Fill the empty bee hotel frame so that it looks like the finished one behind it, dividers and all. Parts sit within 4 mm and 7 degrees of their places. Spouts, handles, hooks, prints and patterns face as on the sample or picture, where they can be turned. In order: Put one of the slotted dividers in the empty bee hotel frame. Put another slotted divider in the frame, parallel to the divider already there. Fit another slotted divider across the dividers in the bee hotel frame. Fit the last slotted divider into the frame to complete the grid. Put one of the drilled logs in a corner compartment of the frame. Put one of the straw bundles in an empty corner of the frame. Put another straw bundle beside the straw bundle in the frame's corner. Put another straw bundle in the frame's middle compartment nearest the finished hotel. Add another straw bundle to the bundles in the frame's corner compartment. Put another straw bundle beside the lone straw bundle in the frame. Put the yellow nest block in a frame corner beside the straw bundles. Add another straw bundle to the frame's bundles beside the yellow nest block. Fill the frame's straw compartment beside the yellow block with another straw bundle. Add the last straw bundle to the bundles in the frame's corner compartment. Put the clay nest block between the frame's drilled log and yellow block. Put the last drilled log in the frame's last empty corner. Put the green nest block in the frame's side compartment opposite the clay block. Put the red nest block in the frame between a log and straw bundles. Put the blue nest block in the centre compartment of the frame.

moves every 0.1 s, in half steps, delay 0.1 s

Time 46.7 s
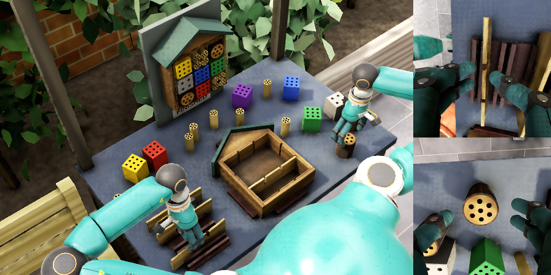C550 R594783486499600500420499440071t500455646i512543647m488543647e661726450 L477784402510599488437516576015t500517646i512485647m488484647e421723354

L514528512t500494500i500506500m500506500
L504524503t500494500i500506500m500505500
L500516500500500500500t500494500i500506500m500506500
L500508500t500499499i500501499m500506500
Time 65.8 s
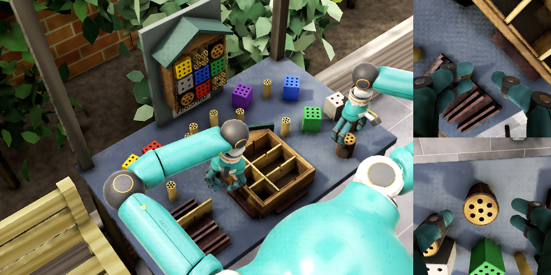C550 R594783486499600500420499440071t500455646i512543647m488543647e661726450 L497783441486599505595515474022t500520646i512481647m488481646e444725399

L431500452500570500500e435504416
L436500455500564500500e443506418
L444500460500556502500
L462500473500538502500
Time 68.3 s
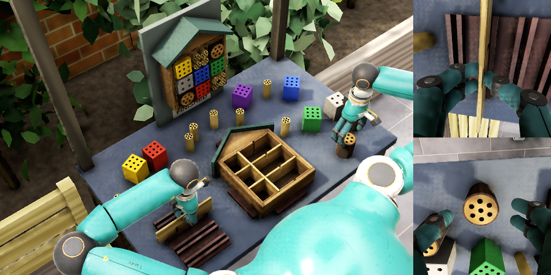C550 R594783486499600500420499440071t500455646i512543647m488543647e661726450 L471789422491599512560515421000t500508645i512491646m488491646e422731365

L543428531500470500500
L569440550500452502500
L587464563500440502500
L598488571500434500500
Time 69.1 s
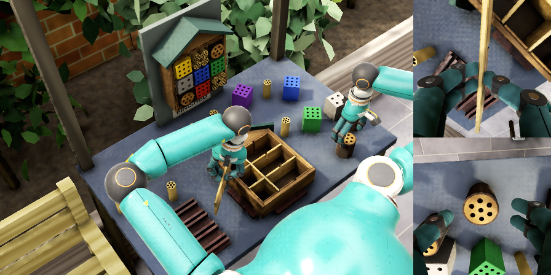C550 R594783486499600500420499440071t500455646i512543647m488543647e661726450 L502772445485599502597516482000t500508645i512491647m488491646e450717401

L599500573502430500500
L600500571502432500500
L591502566502438500500
L576504555502446500500
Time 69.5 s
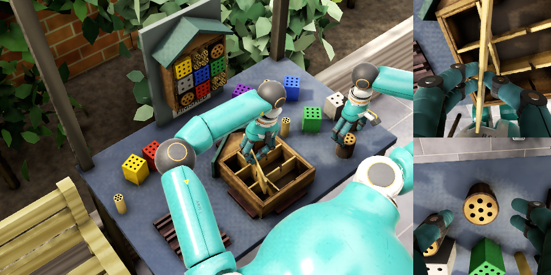C550 R594783486499600500420499440071t500455646i512543647m488543647e661726450 L525772460485599494593516534000t500508645i512491647m488491646e476717416

L547504536502466500500
L523502520502484498500
L509500508502492498500
hold
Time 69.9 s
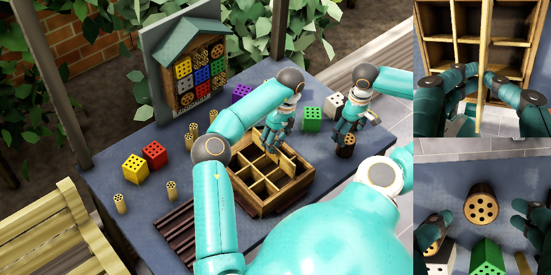C550 R594783486499600500420499440071t500455646i512543647m488543647e661726450 L536773469487599490579516559000t500508645i512491647m488491646e493719420

hold
hold
L500502500502500500500
L500504500506500501500
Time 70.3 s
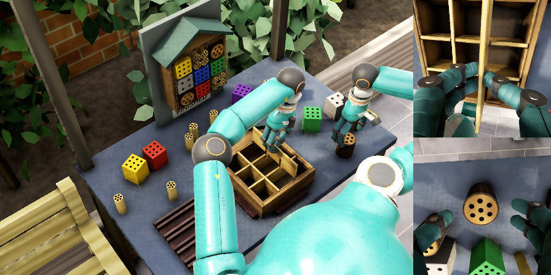C550 R594783486499600500420499440071t500455646i512543647m488543647e661726450 L537773469488599491578516560000t500508645i512491647m488491646e494719420

L500508500506500501500
L500510500
L500510500
L500510500
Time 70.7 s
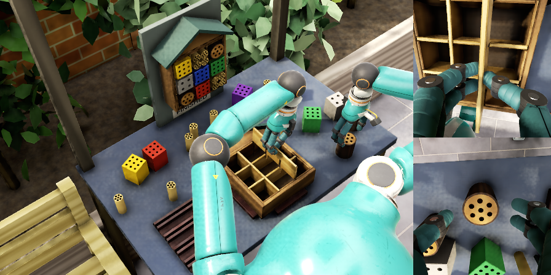C550 R594783486499600500420499440071t500455646i512543647m488543647e661726450 L537775469487599494578514561000t500508645i512491647m488491646e492719420

L500512500
L500510500t500479488m500518491
hold
hold
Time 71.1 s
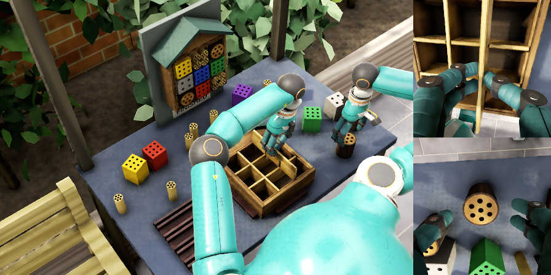C550 R594783486499600500420499440071t500455646i512543647m488543647e661726450 L537777469487599494578514560000t500508645i512491647m488491646e492720420

hold
L500512500
L500526500
L500538500502500500500
L500544500
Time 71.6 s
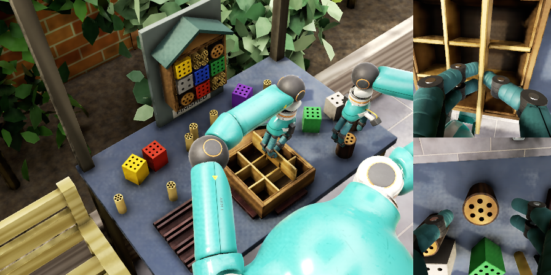C550 R594783486499600500420499440071t500455646i512543647m488543647e661726450 L537779469487599494578514561000t500508645i512491647m488491646e492722420

L500542500
L500538500
L500530498
L500522500
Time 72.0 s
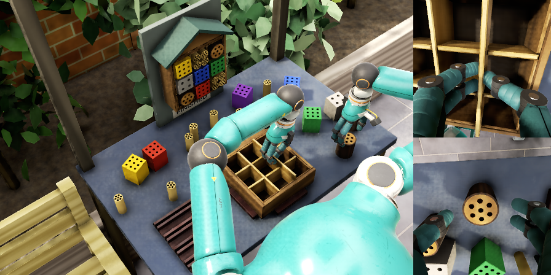C550 R594783486499600500420499440071t500455646i512543647m488543647e661726450 L537788469487599494578514561000t500508645i512491647m488491646e491726421

L500512500
hold
hold
hold
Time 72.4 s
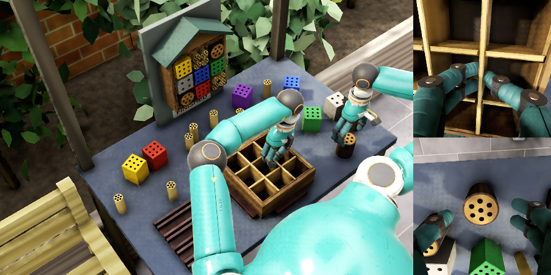C550 R594783486499600500420499440071t500455646i512543647m488543647e661726450 L537790469487599495578514561000t500508645i512491647m488491646e490727421

R499508504500498500500t500505500i500495500m500495500 Lt500489495i500510496m500509496
R499516506500496500500 Lt500499500i500501500m500501500
R501522506t500505500i500495500m500495500 Lt500501500i500499500m500499500
R499526504500498500500t500505500i500495500m500495500 L500498500t500502500i500497500m500498500
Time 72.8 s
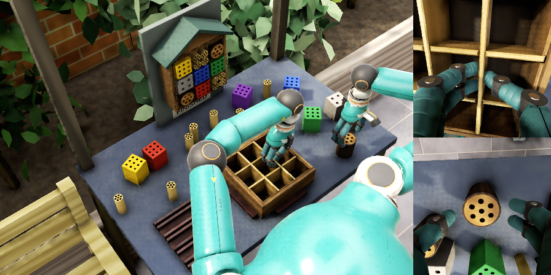C550 R594785487499600500421499439063t500459646i512539647m488539647e661726451 L537790469487599495578514561002t500509646i512490647m488490646e490727421

R500522502t500505500i500495500m500495500 L500492500t500503499i500497499m500497499
R500514500t500505500i500495500m500495500 L500482502t500508500i500492500m500492500
Rt500505500i500495500m500495500 L498468500t500517500i500485500m500484501
R500502500t500505500i500495500m500495500 L492462497t500516500i500485500
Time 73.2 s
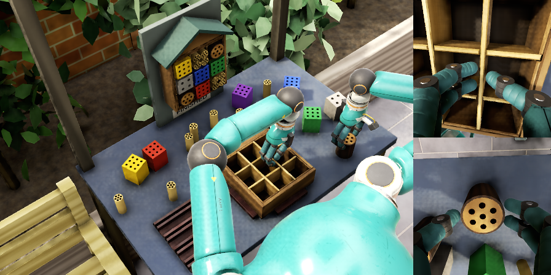C550 R594789487499600499421499438052t500465646i512534647m488534647e660726451 L537787469487599494578514561014t500516645i512484647m488484646e490726421

Rt500505500i500495500m500495500 L473474492t500511500m500490500
Rt500501500i500499500m500499500 L452488486500500498500
Rt500507498i500495499m500495499 L424498479501500496500m500498500e418484478
R498500500t500514496i500490498m500490498 L403500474501500496500e400490469
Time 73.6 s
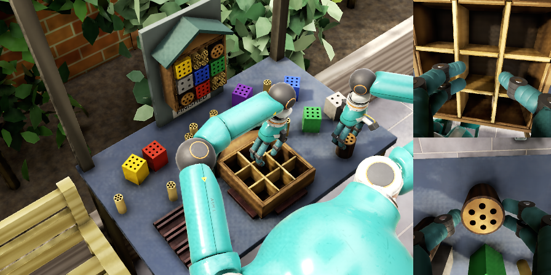C550 R594789487499600499421499438048t500467646i512532647m488532647e660726451 L529783467488599495579513561040t500529645i512472647m488472646e484722419

R493492495500502498500t500519495i500486497m500486497 L393500470501500494500e391498460
R482478487500504498500 L390500468501500494500e395496450
R456452471500510500500t500518495i500485496m500485496 L390500468501500496500e404496444
R431426454500516500500 L390500468501500496500
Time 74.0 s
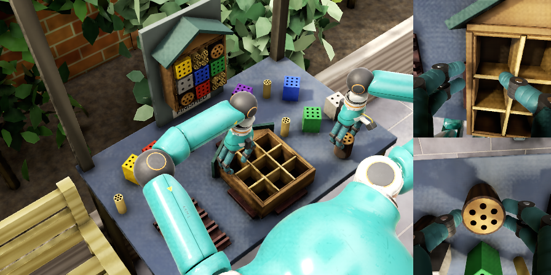C550 R591786485500600499420499440045t500469645i512531647m488531647e660725452 L505783460492600497579508561041t500529645i512472647m488472647e461720410

R410420443500520500500 L392500468501502496500
R399428435500522500500 L390500468501502494500
R396452430500524500500 L389500470501500494500
R396478430500526502500e396462576 L393500470501500496500
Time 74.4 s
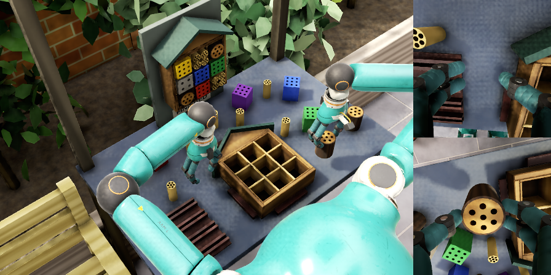C550 R571770471499600500412500453045t500469645i512531646m488531646e648722466 L481783453496600498580505560041t500529645i512472647m488472647e442722396

R396494432500526502500e383458568 L407500473501500496500
R396498430498524502500e369458558 L425500477
R396500430498524502500e361464544 L452502486
R396500432500524502500e357464529 L475500494500500500500
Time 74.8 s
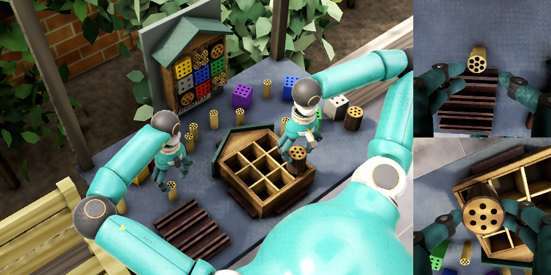C550 R548768455500600500405500470045t500469645i512531646m488531646e622713482 L462783447498600499580502560041t500529645i512471647m488472647e431723382

R407502438500522502500e372470513
R420500446500520502500e392476501
R449500465498514502500e432486495 L500500500
R474500484
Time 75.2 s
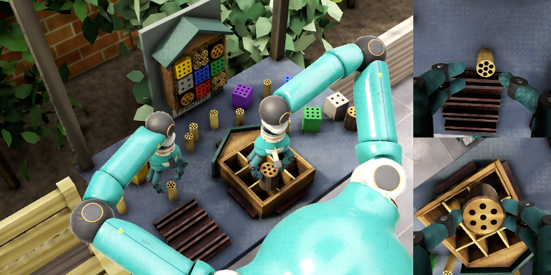C550 R529768442500600500401500486045t500469645i512531646m488531646e593706485 L460783447499600499580502560041t500529645i512471647m488472647e430724380

R490500496500502502500
R498500500
hold
hold
R502506502
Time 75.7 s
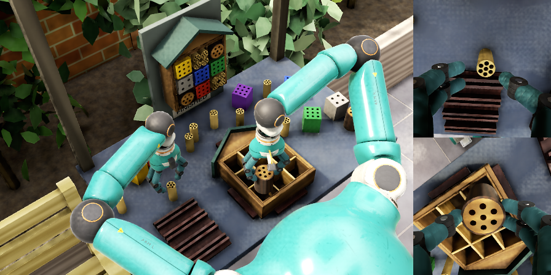C550 R527768441499600500401499487045t500469645i512531646m488531646e588705485 L460783447498600499580502560041t500529645i512471647m488472647e430724380

R504512503500498502500
R502516502
R502518500
R500524500
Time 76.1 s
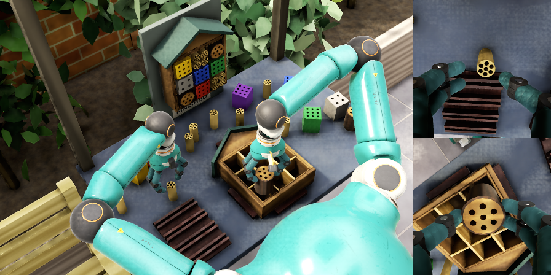C550 R527770441498600499401498487045t500469645i512531646m488531646e589706486 L460783447498600499580502560041t500529645i512471647m488472647e430724380

R500528500
R500534500
R500538500
R500540500
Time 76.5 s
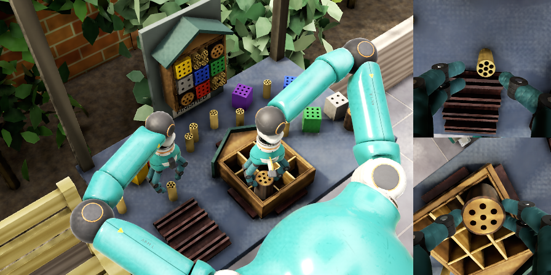C550 R527777441498600500401498487045t500469645i512531646m488531646e588709487 L460783447498600499580502560041t500529645i512471647m488472647e430724380

R500538500
R500530498e491508503
R500522498
hold
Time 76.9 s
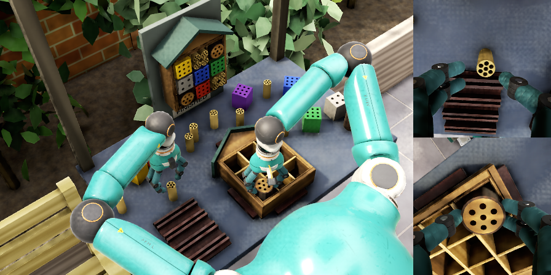C550 R527785441498600499401498487045t500469645i512531646m488531646e585712488 L460783447498600499580502560041t500529645i512471647m488472647e430724380

hold
R500502500
hold
Rt500513497i500489498m500489498 Lt500496500i500504500m500504500
Rt500505499i500496499m500496499 L503506505500504500500t500495500i500505500m500505500
R500500502500500500500t500499500i500501500m500501500 L505514507500506500500t500495500i500505500m500505500
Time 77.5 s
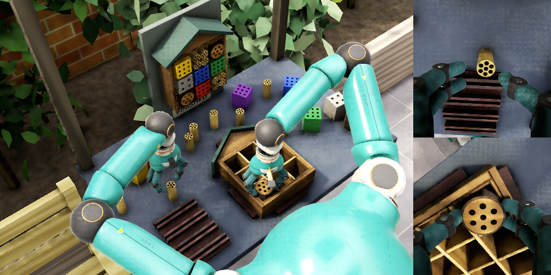C550 R527786441498600500401498487045t500469645i512531646m488531646e585713488 L460783447498600499580502560037t500528645i512473647m488473647e430724380

R500498502t500498500i500502500m500502500 L503522507500506500500t500495500i500505500m500505500
R500492500t500497500i500503500m500503500 L503526505t500495500i500505500m500505500
R500480502t500496500i500504500m500504500 L502522502t500495500i500505500m500505500
R500472510t500494500i500506500m500505500 L500516500t500495500i500505500m500505500
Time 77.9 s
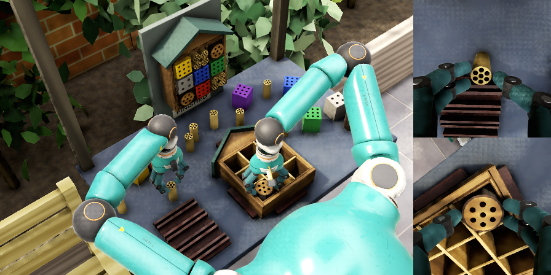C550 R527785441499600500401498487051t500466645i512534646m488534647e585713488 L461788448498600499582502557025t500521645i512479647m488479647e430726381

R505476531500498500500 Lt500495500i500505500m500505500
R507486556m500503500 Lt500501500i500505500m500502500
R508494584502496498500 Lt500496499i500503499m500503499
R511498605502494498500 Lt500492497i500505498m500505498
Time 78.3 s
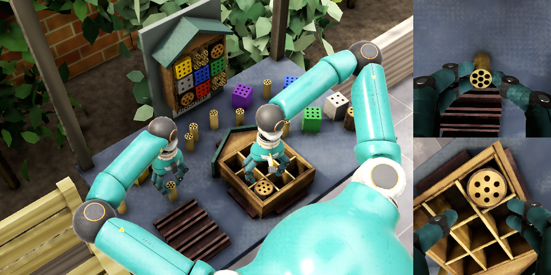C550 R528780450498600500401498485061t500460645i512538646m488538647e592712488 L461789448498600499582502557020t500520646i512483647m488482647e430727382

R514500614502494500500e561518500 Lt500487495i500507497m500507497
R513500616504494501500e551510496 L502500500m500507497
R511500617504494501500 L508492499500502500500i500508497m500508497
R511500617504494501500 L520480501500504500500
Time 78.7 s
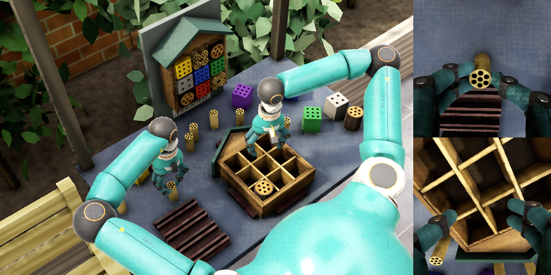C550 R531780476498600501402498481061t500460645i512539646m488539646e605716488 L461789448498600499582502557017t500517645i512483647m488483646e430727382

R513502616504494501500 L548454506500508500500
R513500616502494500500 L578430509500512500500
R513500618502494500500 L602418509500516500500e546450542
R511502615504494501500 L616424509500518500500
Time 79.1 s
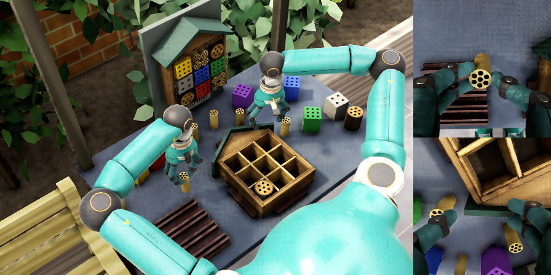C550 R533780502497600502403498476061t500460645i512539646m488539646e609720489 L474777449498600499586502551017t500517645i512483647m488483646e434722386

R511504615504492501500e481508507 L620446512500518500500
R511508615504492501500e472506508 L620472512500518500500
R509510615504494501500 L620488512500518498500
R510510613504494501500 L620498510500518498500
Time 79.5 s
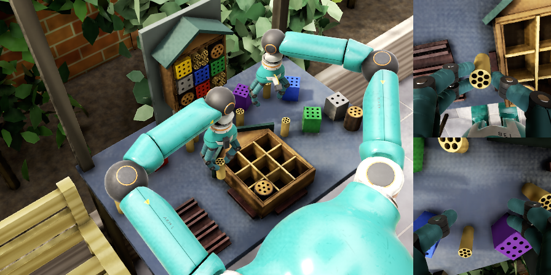C550 R536781528497600504404498471061t500460645i512539646m488539646e605722490 L501767452498600500592502538017t500517645i512483647m488483646e447714398

R508508601504494501500 L620500510500518500500
R506508584 L620500512500518500500
R503506553502498500500 L622500512500518498500
R500502526502498500500 L618502511500518498500
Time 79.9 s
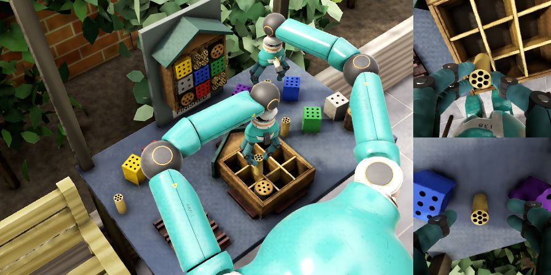C550 R538783550496600505405498468061t500460645i512539646m488539646e592727493 L531767455498600499597502523017t500517645i512483647m488483646e471713412

L606504507500516500500e591494525
R500500502 L590504507502514500500e580496517
L558504505502508498500
L528504503500504498500
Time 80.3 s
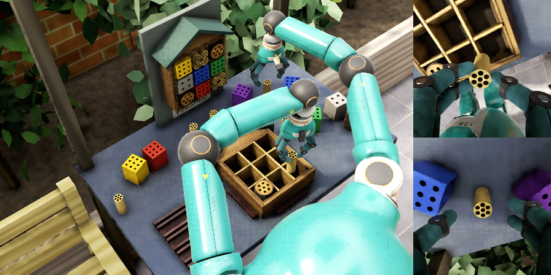C550 R538783551496600506405498468061t500460645i512539646m488539646e591728493 L550768456498600500599502513017t500517645i512483647m488483646e486712416

L508500501
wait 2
L500500500
Rt500504500i500496500m500496500
Rt500507500i500494500m500494500 L502506500500498502500
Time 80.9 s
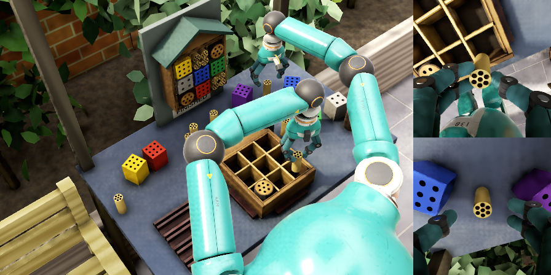C550 R538783551496600506405498468061t500460645i512539646m488539646e591728493 L552768456498600500599502512017t500517645i512483647m488483646e489713417

Rt500504500i500497500m500497500 L502512500499496504500
Rt500502500i500497500m500497500 L502516500
Rt500505500i500495500m500495500 L500520498
L500524498
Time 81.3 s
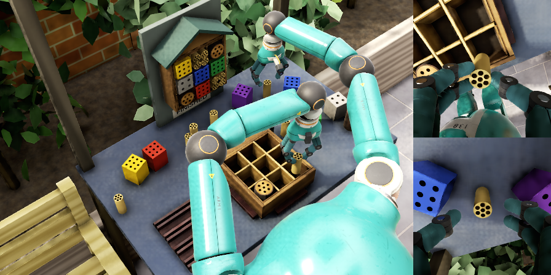C550 R538783551496600506405498468052t500465645i512534647m488534647e591728493 L552771456497600500599503514017t500517645i512483647m488483646e490714418

Ri500495500m500495500 L500528500
Rt500504499 L500534500
Rt500501500 L500538500
L500540500
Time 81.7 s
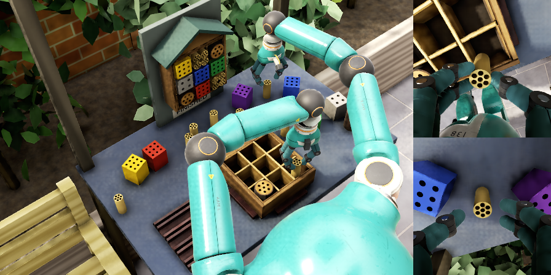C550 R538783551496600506405498468041t500471645i512529647m488529647e591728493 L552777456497600500599503514017t500517645i512483647m488483646e490717419

L498538500
L500530500
L500522500
L500512500
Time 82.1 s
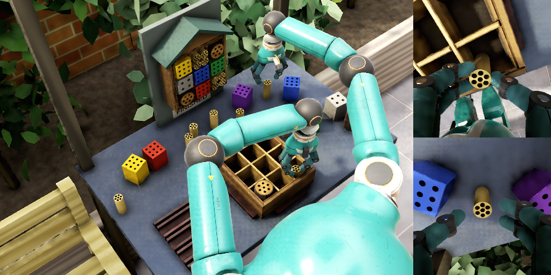C550 R538783551496600506405498468041t500471645i512528647m488529647e591728493 L552785456497600500599503514017t500517645i512483647m488483646e489721420

hold
hold
R500506502500502500500t500504500i500496500m500496500 Lt500492498i500507498m500506499
R499514504t500505500i500495500m500495500 Lt500497499i500502499m500502499
R499520504500502500500t500505500i500495500m500495500 L500496500t500501500i500499500m500499500
